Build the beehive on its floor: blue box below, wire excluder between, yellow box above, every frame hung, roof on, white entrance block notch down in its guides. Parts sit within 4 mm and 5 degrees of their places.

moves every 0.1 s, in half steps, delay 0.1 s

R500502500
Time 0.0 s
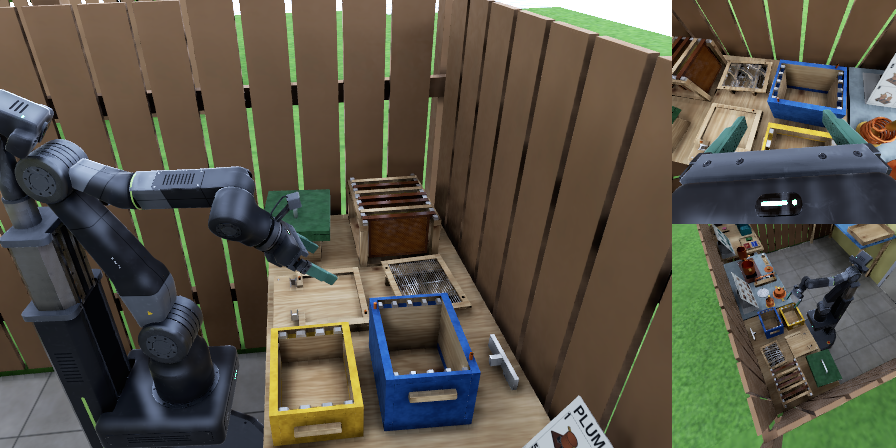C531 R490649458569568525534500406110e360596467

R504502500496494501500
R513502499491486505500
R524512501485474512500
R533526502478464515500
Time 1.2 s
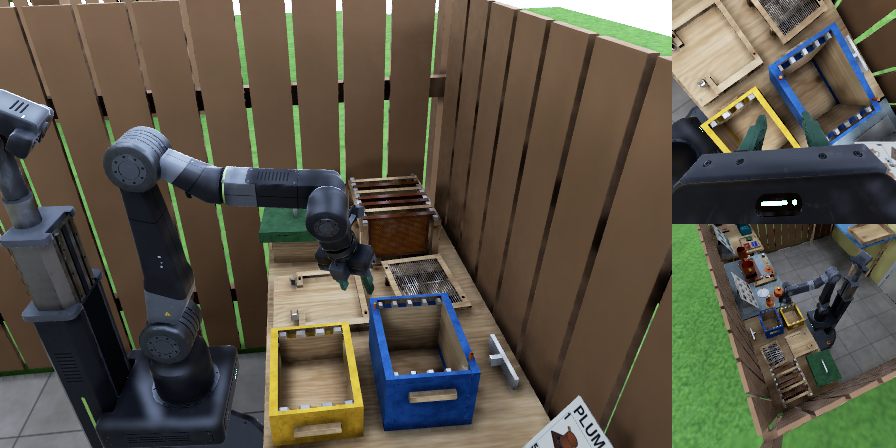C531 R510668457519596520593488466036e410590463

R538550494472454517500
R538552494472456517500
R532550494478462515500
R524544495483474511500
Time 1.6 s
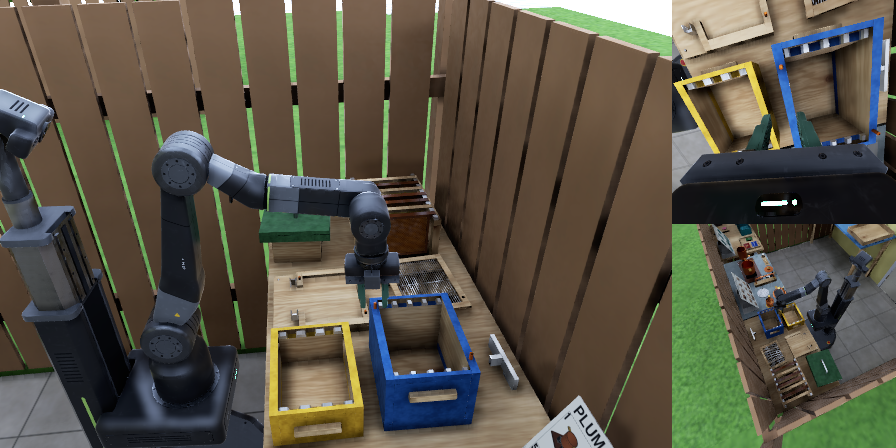C531 R518679456502600504600498500036e429593465

R512530498490486506500
R504514499496494501500
hold
hold
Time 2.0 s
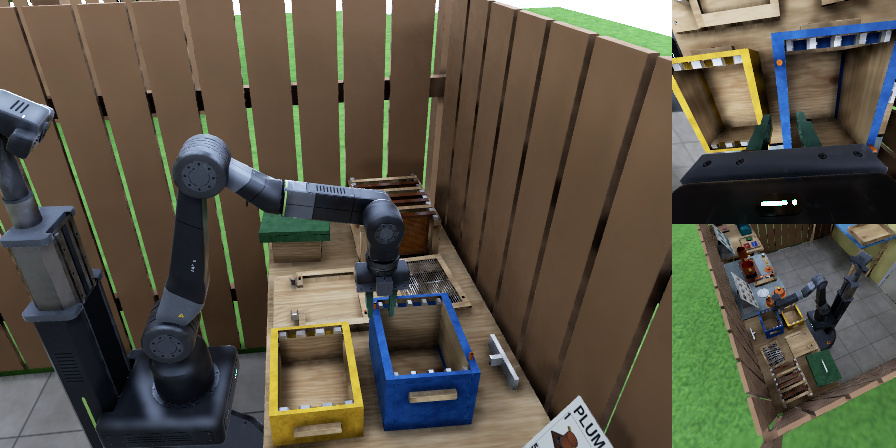C531 R520683455500600500600500507036e433595466

hold
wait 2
R498504501
hold
hold
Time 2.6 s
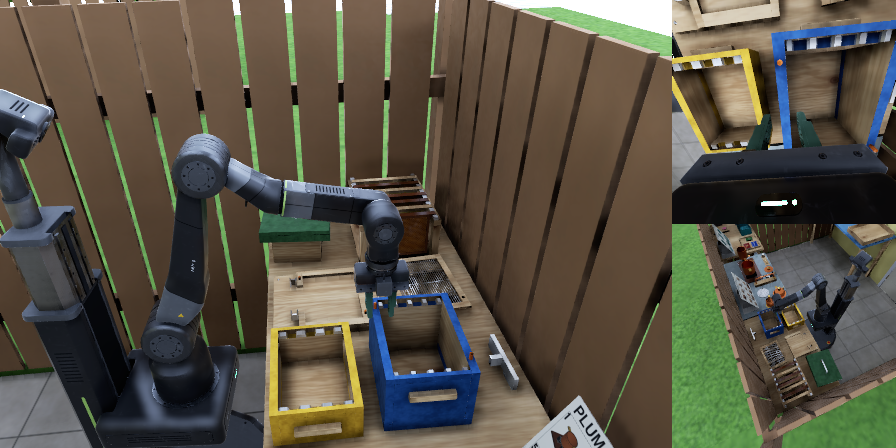C531 R520683455500600500600500507036e433595466

R499504498
R500524489
R501548480
R502566482
R500574489
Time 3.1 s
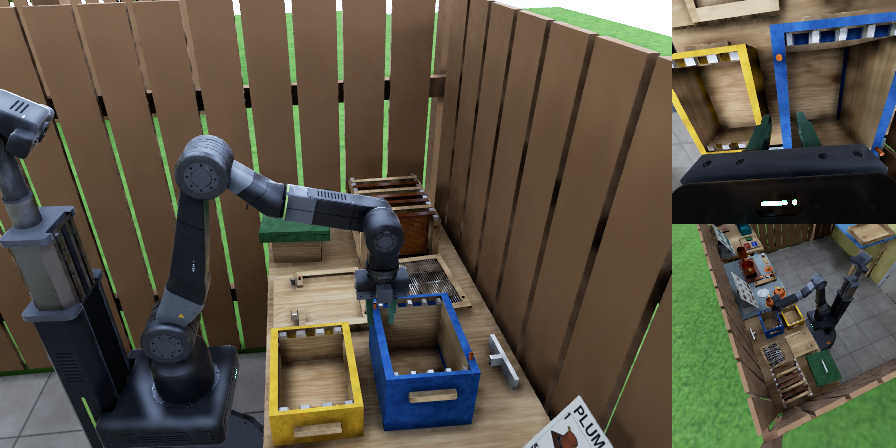C531 R520690453500600500600500507036e437596465

R500576496
R499574498
R497564499
R498548501
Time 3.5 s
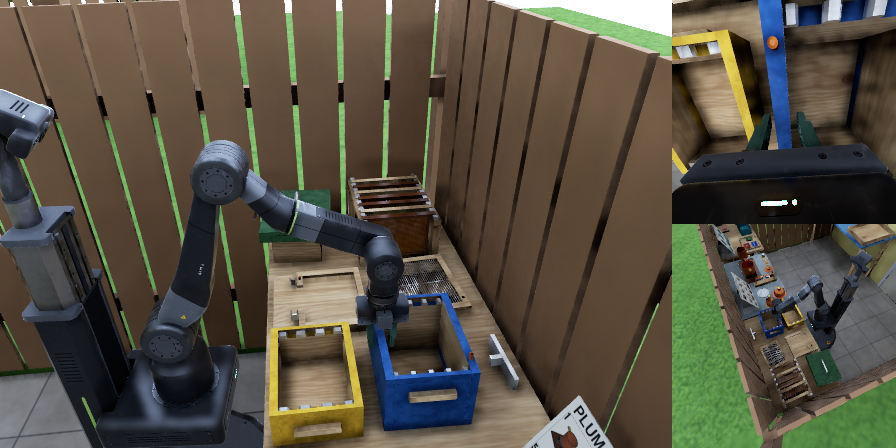C531 R520706452500600500600500507036e444599465

R500526500
hold
hold
R498500501500500500464
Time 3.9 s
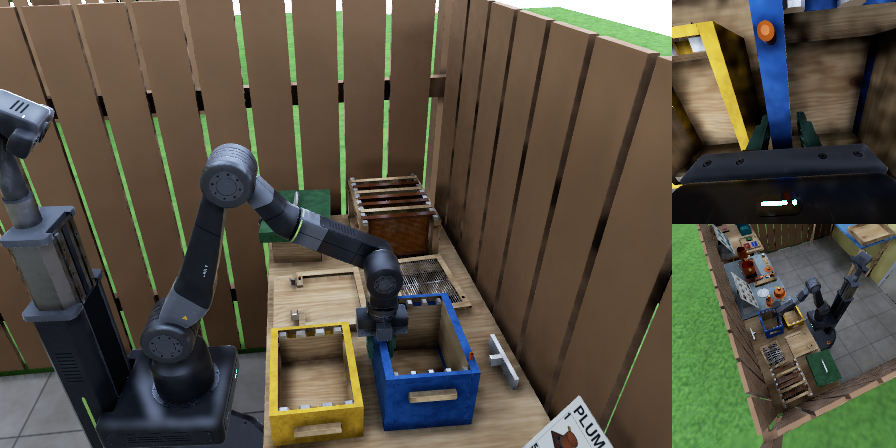C531 R520711452500600500600500507036e446600465

hold
hold
hold
hold
hold
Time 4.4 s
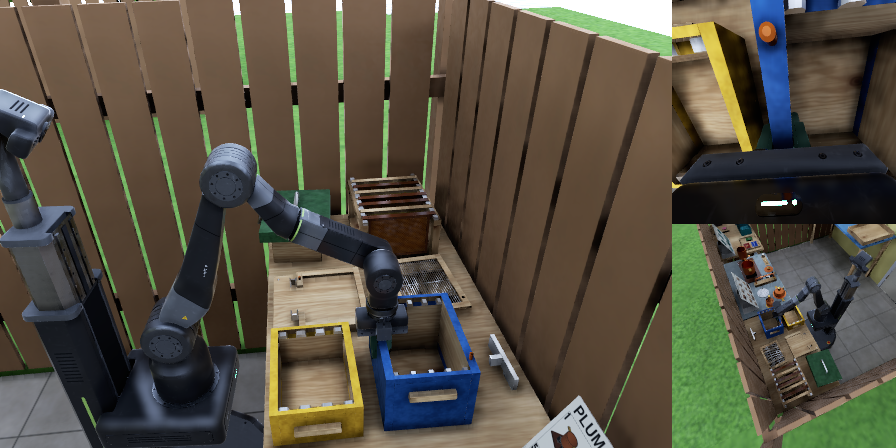C531 R520711452500600500600500507018e445600465

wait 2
R500480500
R500458500
R502448499
R504452499
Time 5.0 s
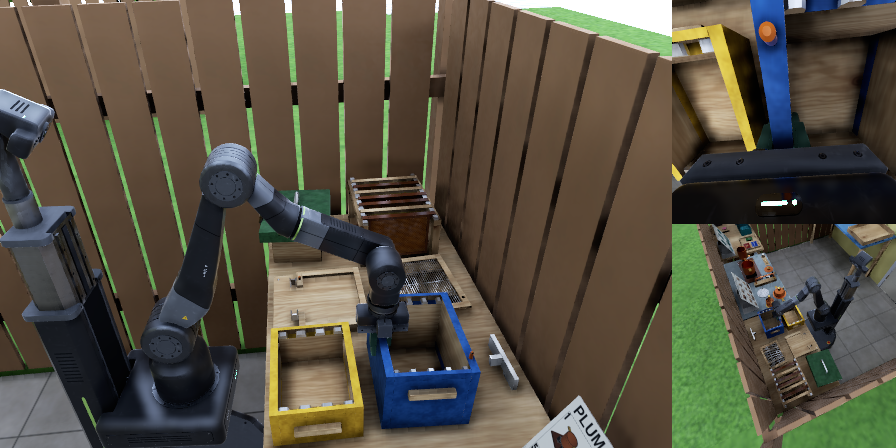C531 R520706452495600500600505507018e444599465

R504460500
R503478501
hold
hold
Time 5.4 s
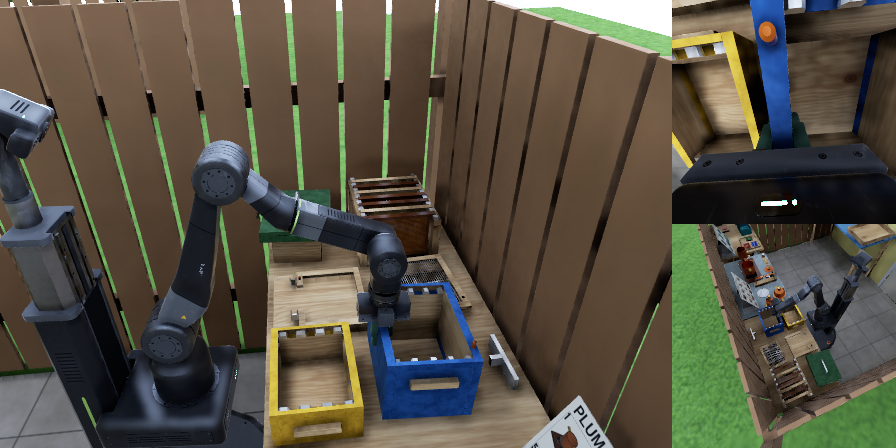C531 R520701452496600500600504507018e442598465

R501466502500500489500
R497438508
R486420525
R471422543501500491500
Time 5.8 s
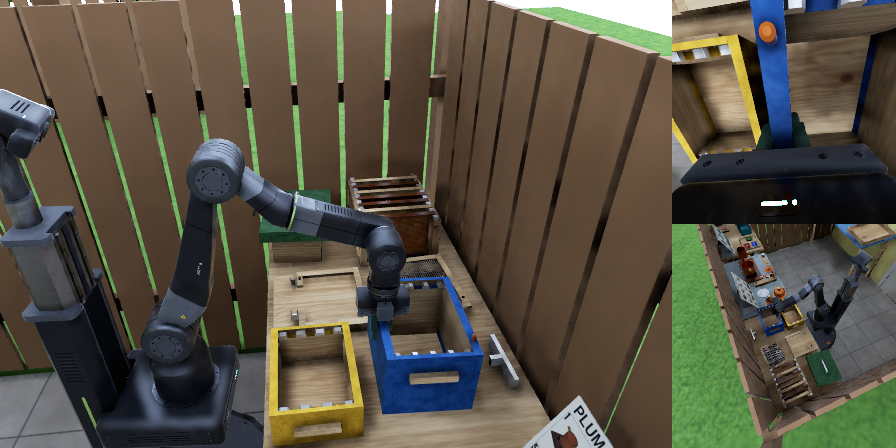C531 R519693453498600500600502507018e435596465

R459434561
R451452572
R447470580502498493500
R446482583
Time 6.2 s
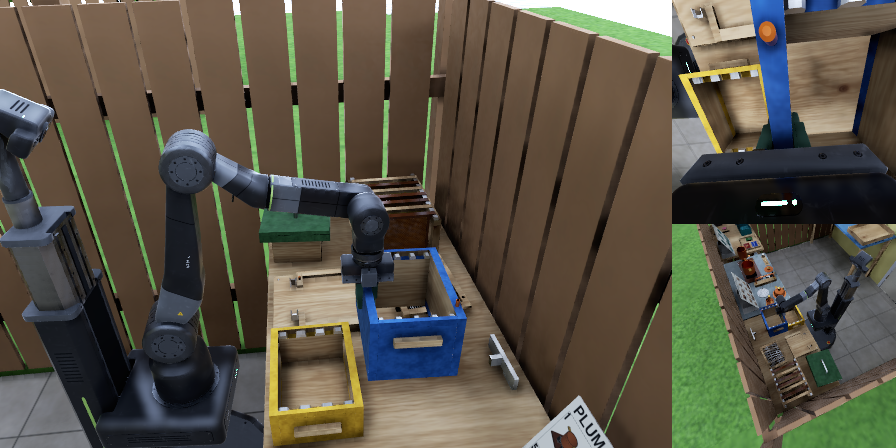C531 R509681467499600499600501507018e421592468

R444490583502498493500
R444492583
R444492583502498493500
R444492583
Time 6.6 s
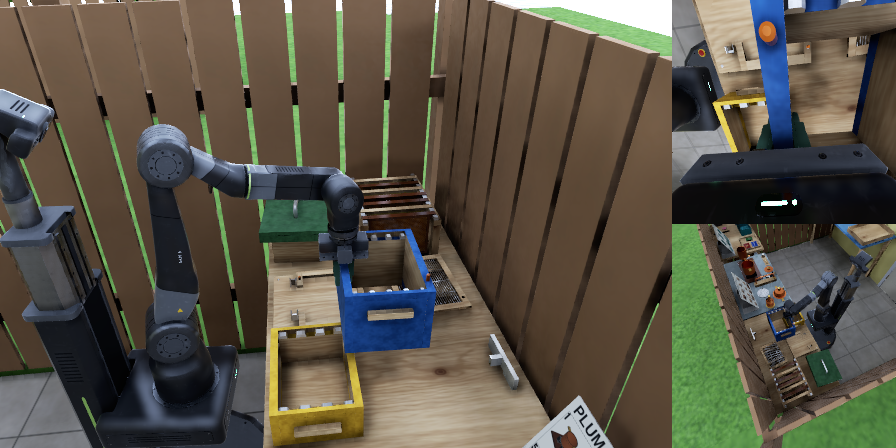C531 R497680485499600499600501507018e411590469

R444492583
R444494583502498493500
R446494583
R447498585
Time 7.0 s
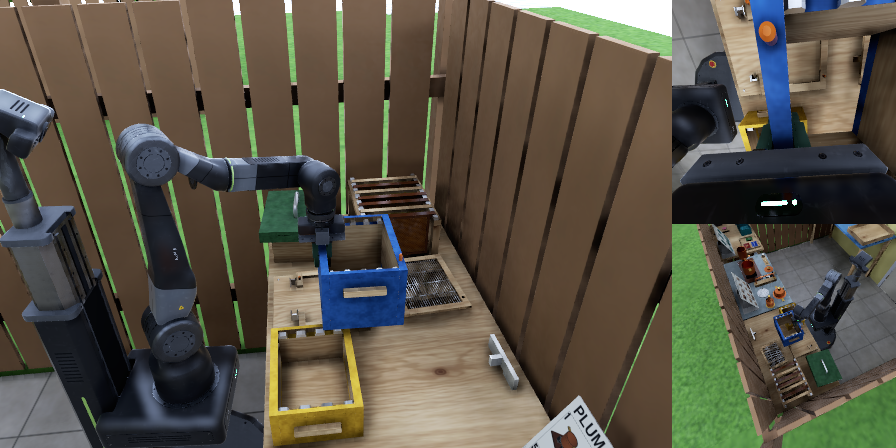C531 R484680503499600499600501508018e405589468

R446508583
R448522578502498495500
R458544563
R471562547502498493500
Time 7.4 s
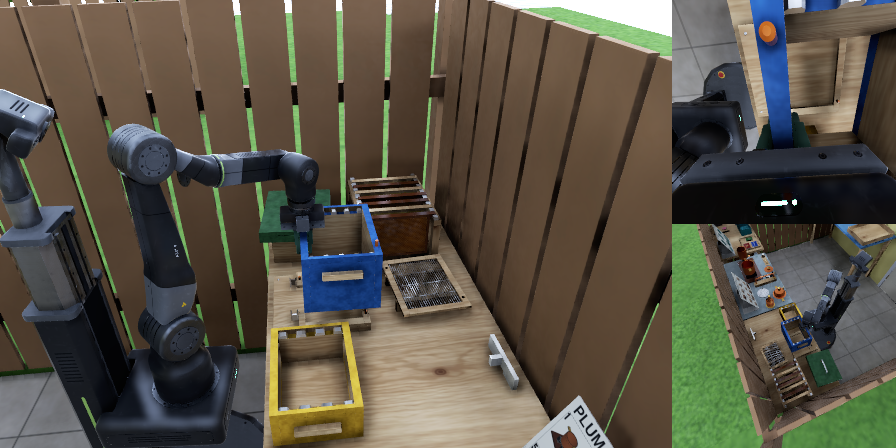C531 R472684521498600499600502509018e405589471

R484560525
R495544510
R503522501
hold
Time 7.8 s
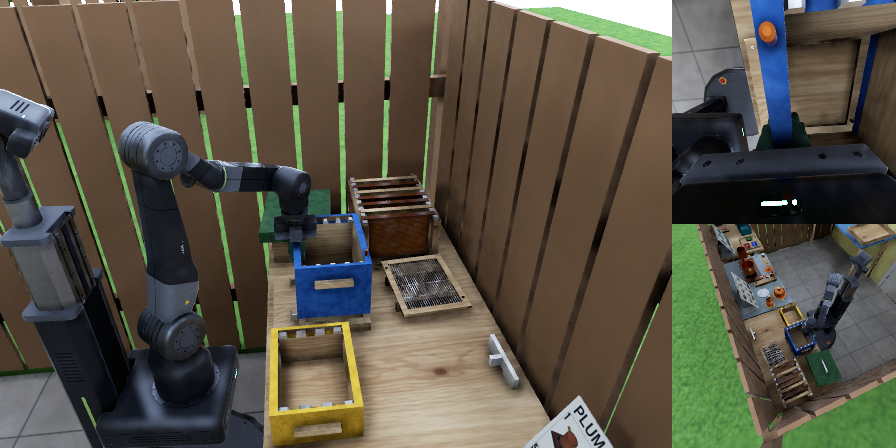C531 R468696526498600500600502510018e408590476

hold
R502494499
hold
R502494499501500491500
R502498499
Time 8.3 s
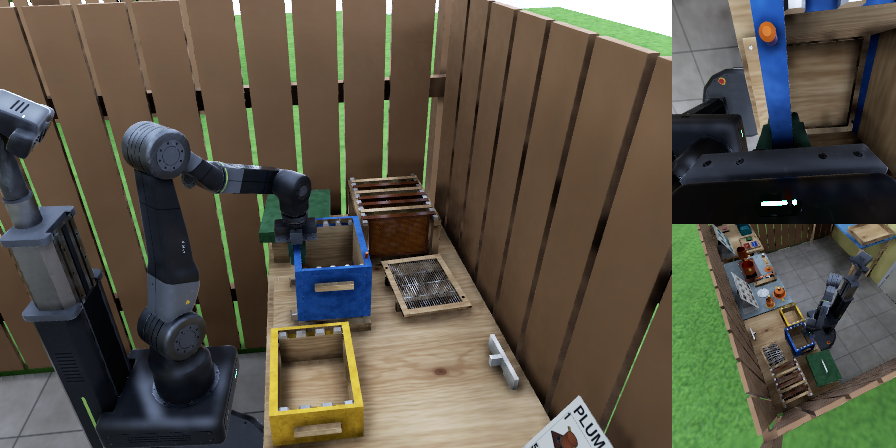C531 R469697526499600500600501510018e408590476

R501506497
R501508497
hold
hold
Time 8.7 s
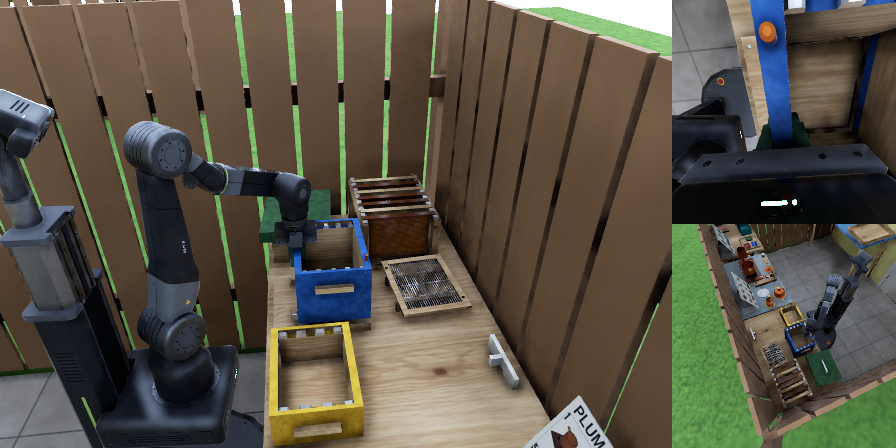C531 R469699526499600500600501510018e409590477

R502494499501500491500
hold
hold
hold
hold
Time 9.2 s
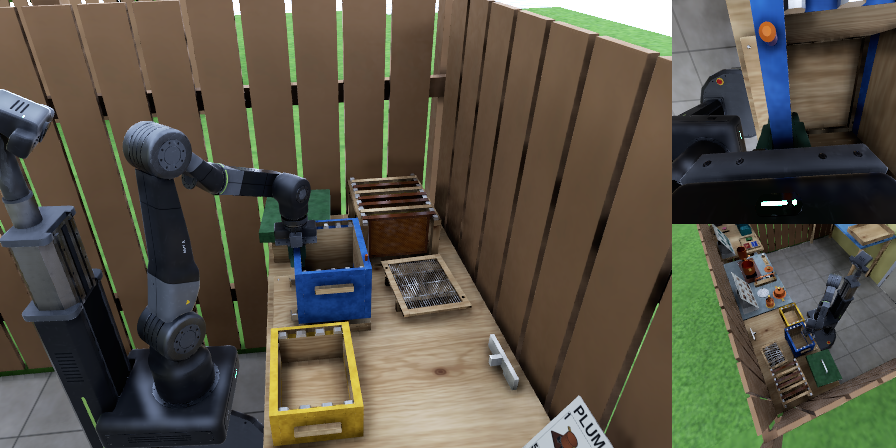C531 R469699526499600500600501510018e409590476

R504492499
hold
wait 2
R501504497
R503514497501500491500
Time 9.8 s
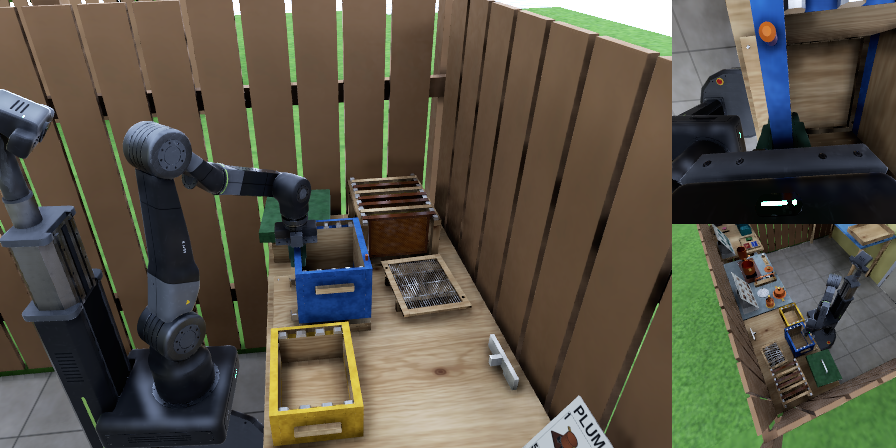C531 R469699526500600500600501510018e409590477

R501518497
R502514499
R502508499
hold
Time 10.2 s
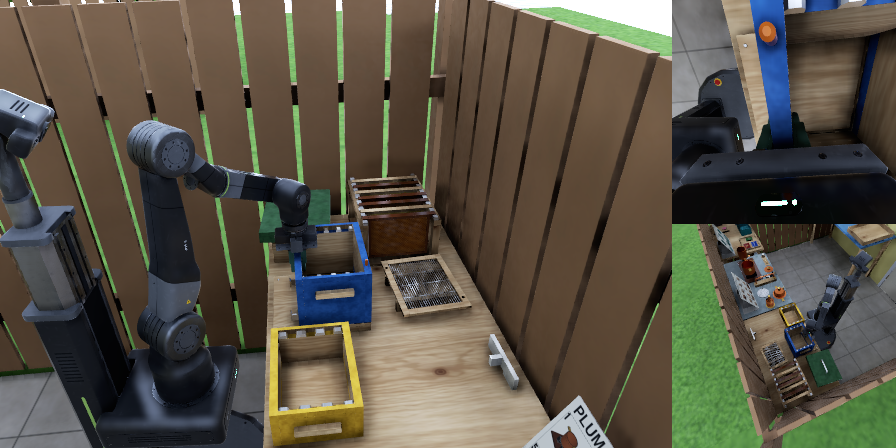C531 R469703526500600500600500510018e410591479

hold
R499494498
hold
hold
R502494499
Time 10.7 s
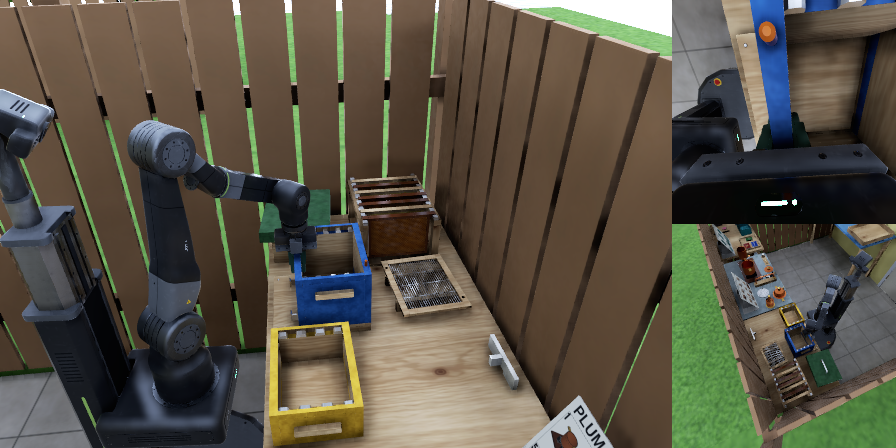C531 R469703525500600500600500510018e410591478

R502502499500500500514
hold
hold
hold
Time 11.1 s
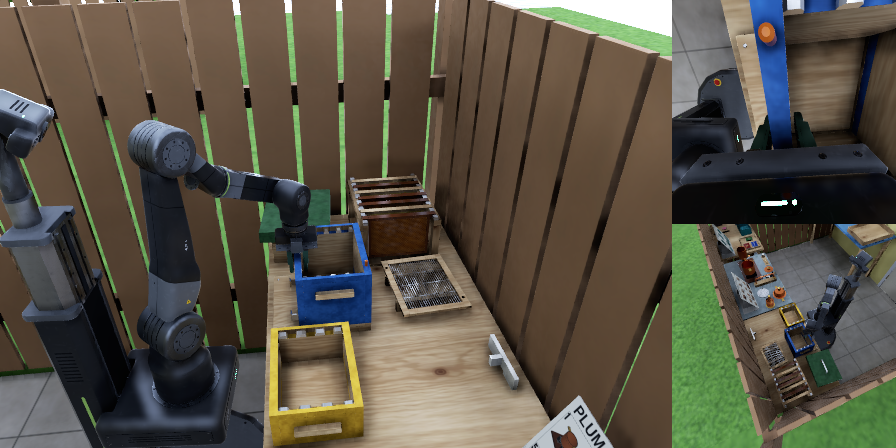C531 R469703526500600500600500510032e410591478

hold
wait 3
R497502499
hold
hold
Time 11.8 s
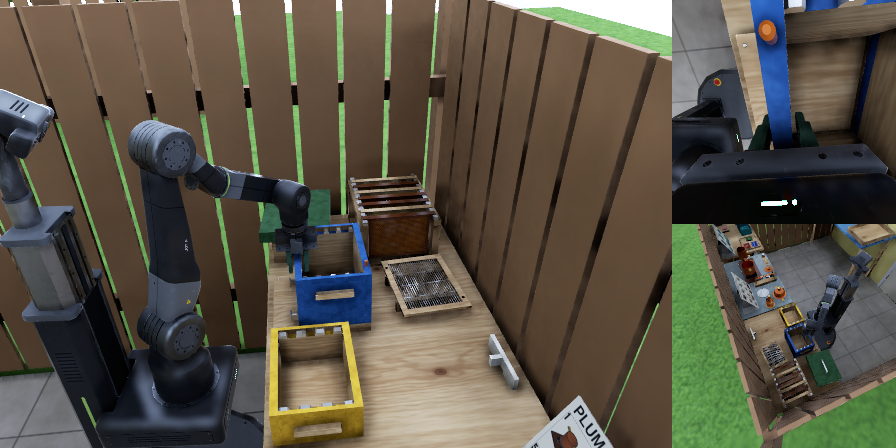C531 R469703525500600500600500510032e410591478

R500482500
R502460499
R502440499
R502426499
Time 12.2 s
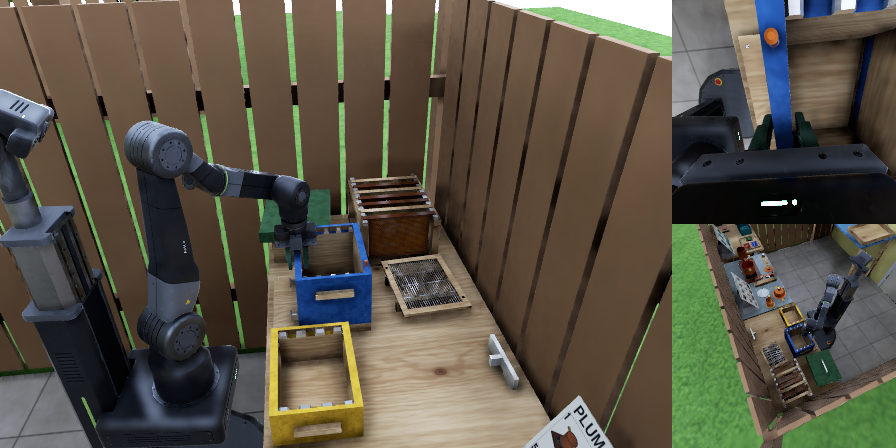C531 R469697525500600500600500510032e407590475

R500426500
R500436500
R500454500
R499472498
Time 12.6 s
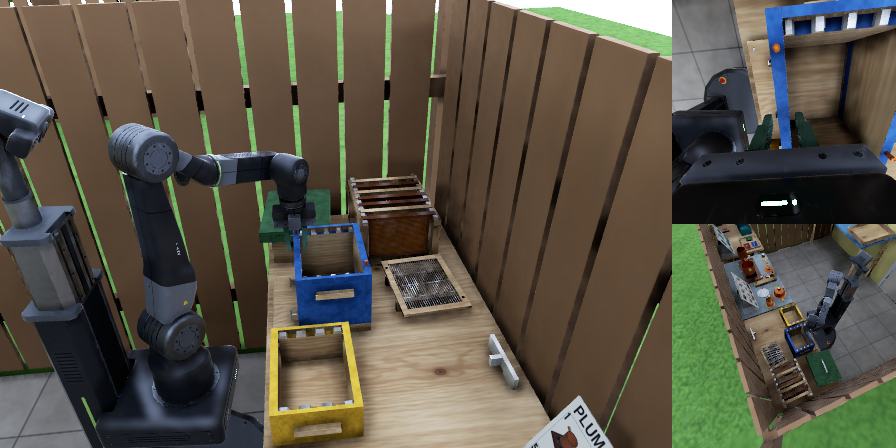C531 R469682526500600500600500510032e403589470

R500488500
R500498500
hold
hold
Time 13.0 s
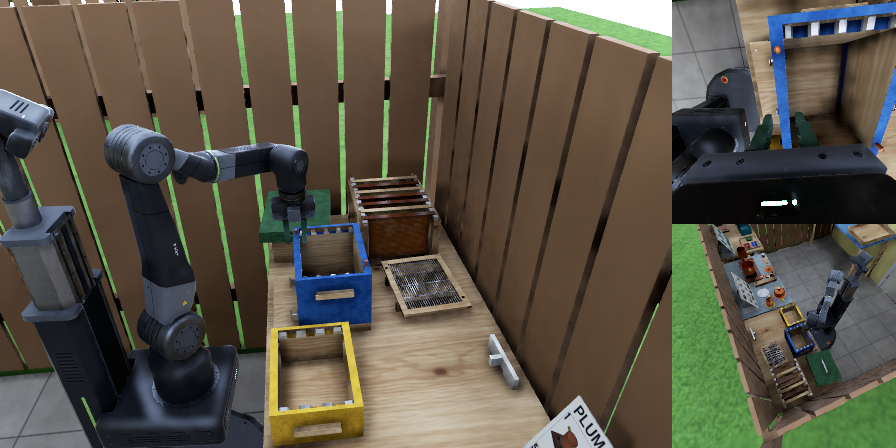C531 R469679526500600500600500510032e403589469

R499498498
R499486498e500484500
R500468500e501466502
R500456500e500456500
R500450500e499456498
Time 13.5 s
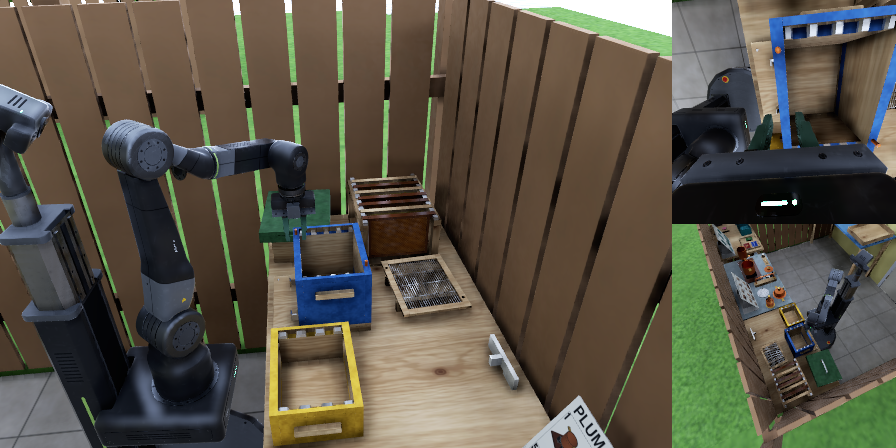C531 R469674526500600500600500510032e403583469

R500452500e499458498
R500458500e500460500
R499462498e500460500
R499462498e501460502
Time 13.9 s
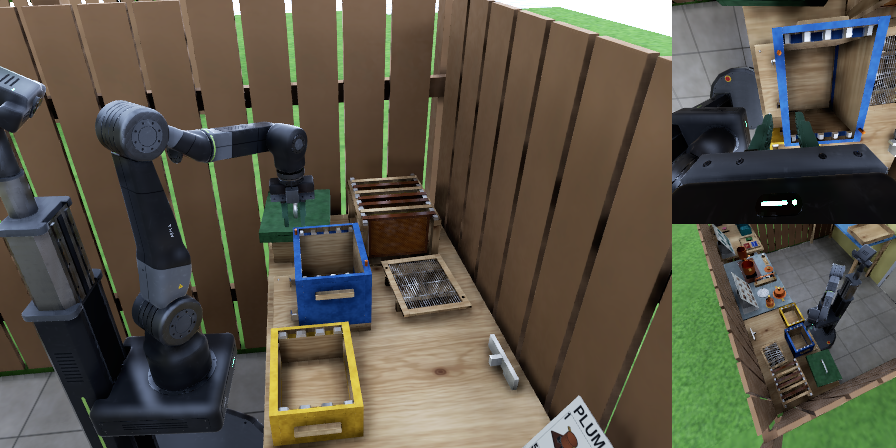C531 R469663526500600500600500510032e402574468

R500468500e503460503
R500480500e504464505
hold
hold
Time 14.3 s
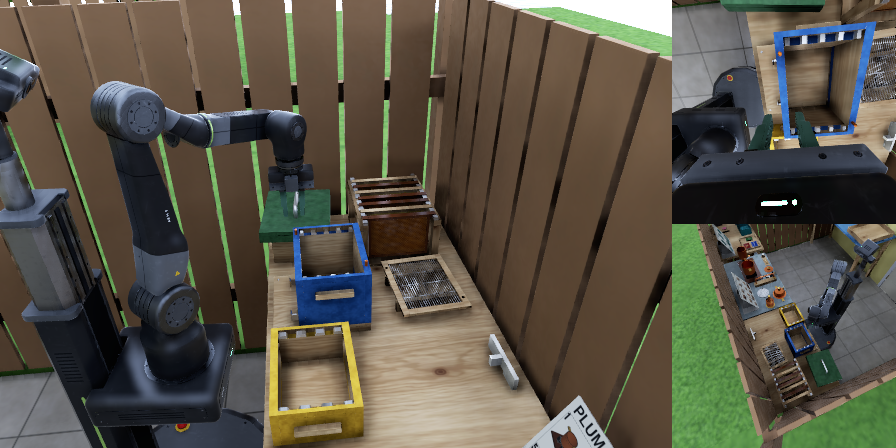C531 R469657526500600500600500510032e403567469

hold
hold
hold
B500502500
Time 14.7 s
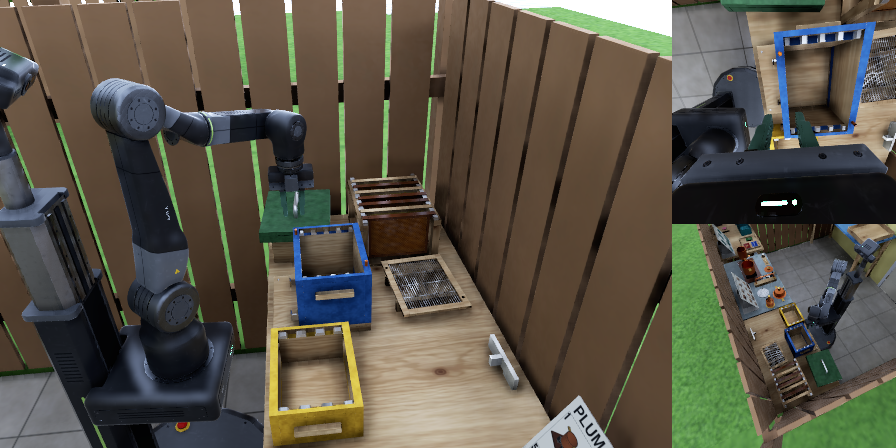C531 R469657526500600500600500510032e403567469

B498509500
B496520501
B493532502
B491542502
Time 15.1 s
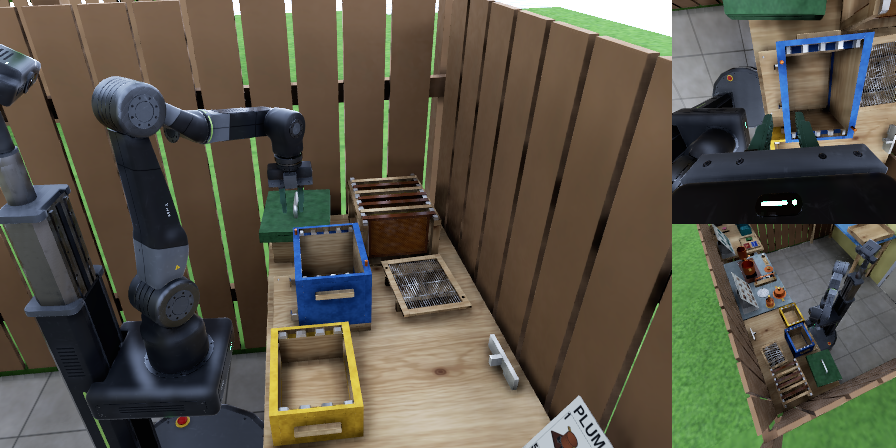C531 R467657534500600500600500510032e401567477

B490550502
B489557502
B488561503
B487562503
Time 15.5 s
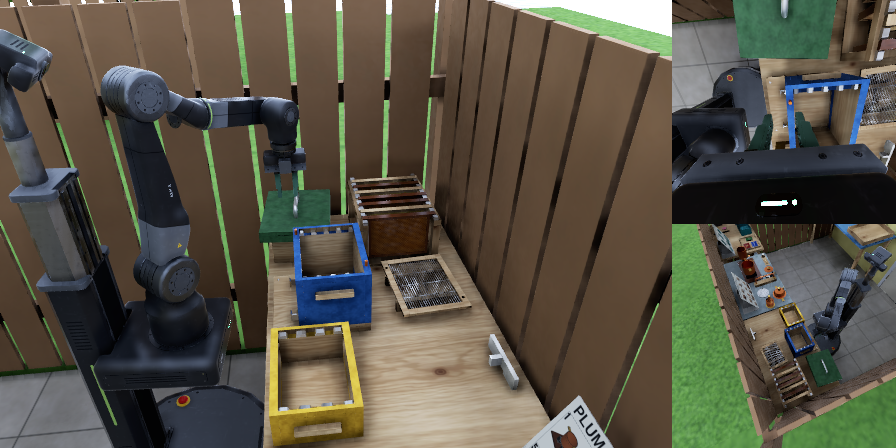C531 R461657559500600500599500511032e396567501

B487561502
B488559502
B489554503
B491546502
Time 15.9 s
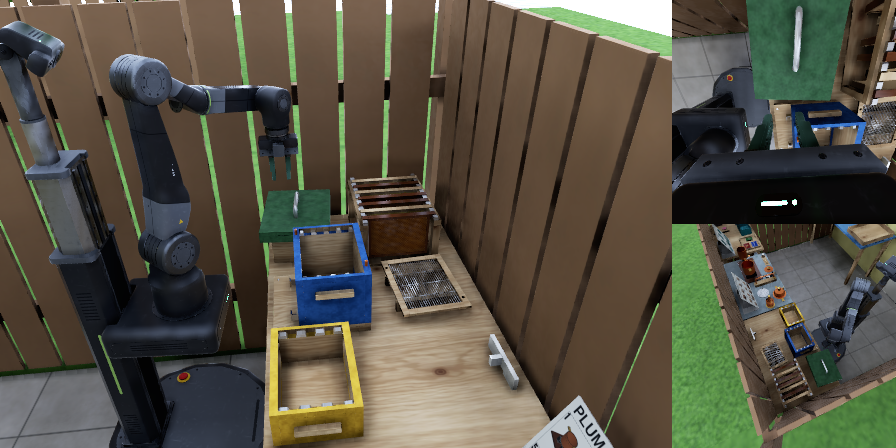C531 R454657585500600500599500511032e389567527

B492536501
B495526501
B497515501
hold
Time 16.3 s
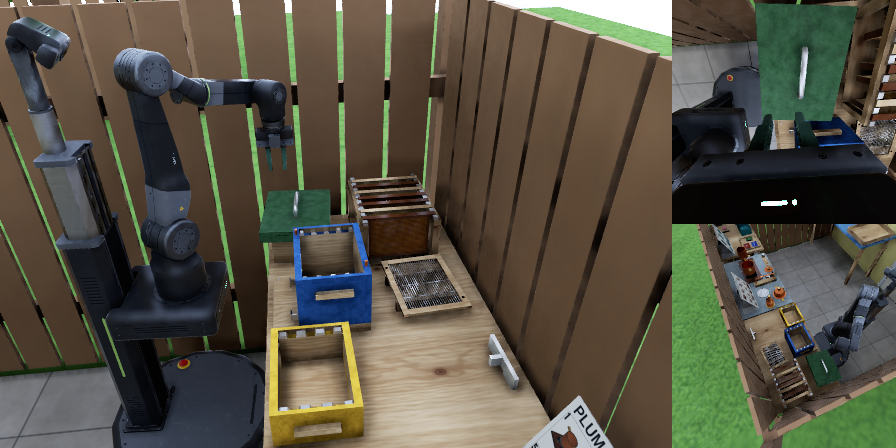C531 R451657598500600500599500512032e386567540

hold
hold
hold
R508494503497488499500
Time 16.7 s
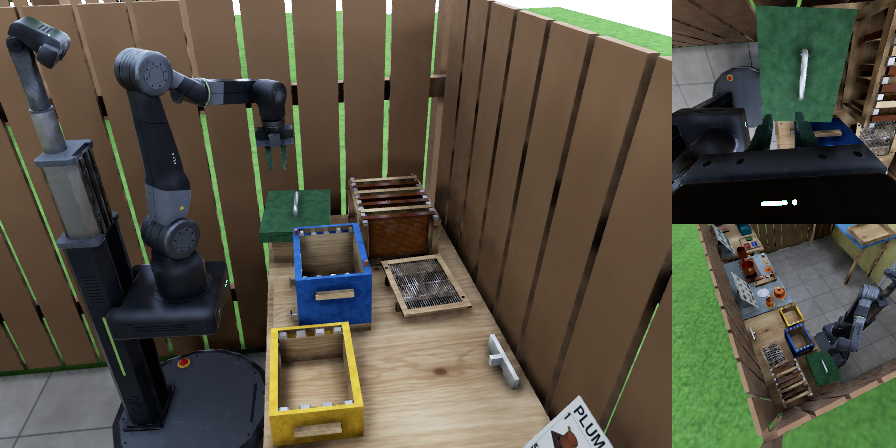C531 R451657597500600500599500512032e386567539

R517490506495472498500
R525494510492458497500
R532502511490450497500
R535506514490444495500
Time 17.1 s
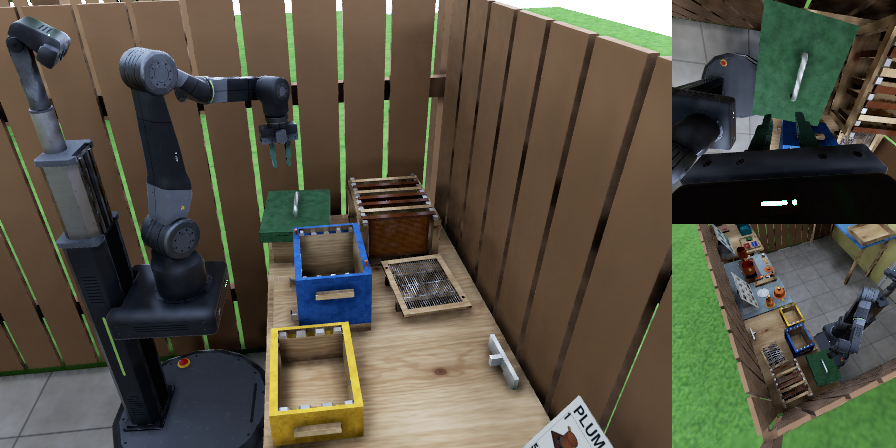C531 R456655600503600495592499540032e390568544

R535510514490442495500
R535510514490444495500
R537512514490444495500
R537512514490444495500
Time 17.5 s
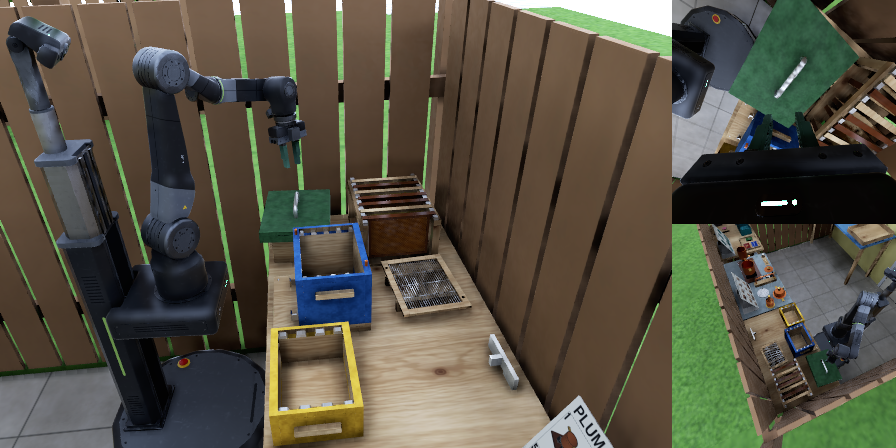C531 R464657603510599490566501575032e395569550

R535514514490444495500
R535514514490442495500
R536512516488442496500
R536512516488444496500
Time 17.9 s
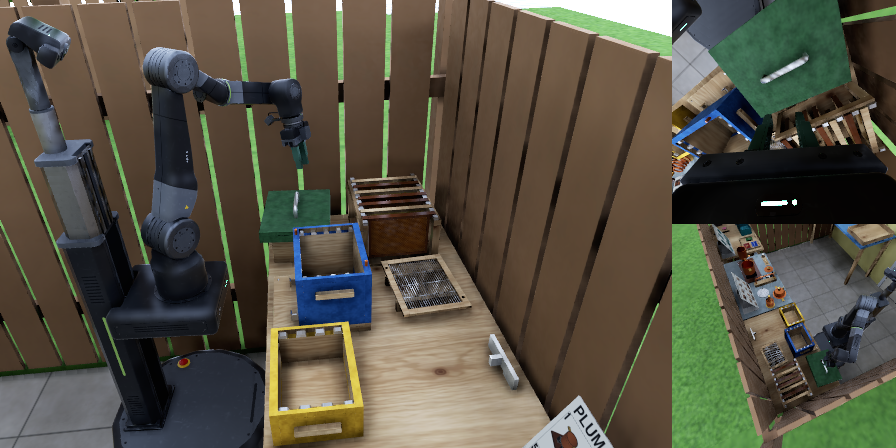C531 R473660606518598487528508596032e399571556

R536512516488444496500
R535512514486444497500
R535514514486444497500
R535514514485444499500
